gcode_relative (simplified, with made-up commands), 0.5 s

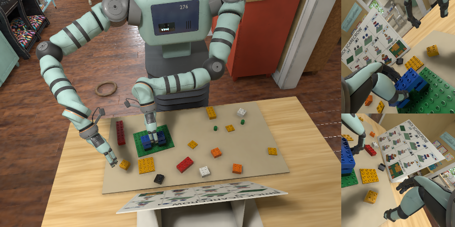R 517 -312 895, 1 0 -100, 82 57 1, 55, tips 12 5 105, 17 73 105, 3 73 105. L 425 -153 862, 0 0 -100, -98 -20 0, 26, tips 13 -19 104, 18 -57 105, 4 -58 105. Base. Camera 965 -72 1594, -67 0 -75, 9 99 -8

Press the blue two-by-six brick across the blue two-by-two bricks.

T1 G91 G1 X0.0 Y0.0 Z0.0 A0.0 B0.0 C0.0 S55.6
T2 G91 G1 X-0.8 Y1.4 Z-6.4 A0.1 B0.5 C0.0 S11.0
